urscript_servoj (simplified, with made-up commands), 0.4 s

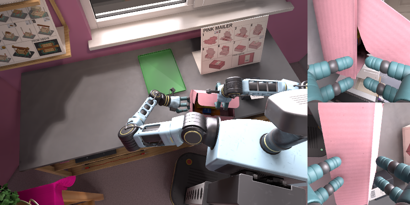R joints 78 -1 -87 103 -115 96 -87, 351 108 985, 24 3 -97, 96 15 24, 50, tips 19 -33 116, 19 33 116, -19 33 116, -19 -33 116. L joints -31 59 0 102 -51 63 -107, 322 237 867, 14 -92 -38, 5 -37 93, 15, tips 19 16 109, 19 -15 108, -19 -15 108, -19 15 108. Torso joints 740. Base. Camera -185 318 1956, 41 10 -91, 23 -97 -1
right: servoj([1.3671, -0.0160, -1.5201, 1.7975, -2.0050, 1.6840, -1.5204])
right: rq_move(142)
right: set_thumb([0.019, -0.033, 0.116])
right: set_index([0.019, 0.033, 0.116])
right: set_middle([-0.019, 0.033, 0.116])
right: set_ring([-0.019, -0.033, 0.116])
left: servoj([-0.5394, 1.0240, -0.0074, 1.7866, -0.8817, 1.1030, -1.8709])
left: rq_move(221)
left: set_thumb([0.019, 0.016, 0.109])
left: set_index([0.019, -0.015, 0.108])
left: set_middle([-0.019, -0.015, 0.108])
left: set_ring([-0.019, 0.015, 0.108])
set_torso([0.740])
set_base([0.000, 0.000, 0.0000])

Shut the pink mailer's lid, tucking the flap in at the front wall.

right: servoj([1.3625, -0.0168, -1.5317, 1.7953, -2.0198, 1.6772, -1.5098])
right: set_thumb([0.019, -0.033, 0.117])
right: set_index([0.019, 0.033, 0.117])
right: set_ring([-0.019, -0.033, 0.117])
left: servoj([-0.4154, 0.9574, -0.1416, 1.7189, -0.9454, 1.0938, -1.8806])
left: set_thumb([0.019, 0.016, 0.108])
left: set_index([0.019, -0.016, 0.109])
left: set_middle([-0.019, -0.016, 0.109])
left: set_ring([-0.019, 0.017, 0.109])
set_base([0.000, 0.000, 0.0001])
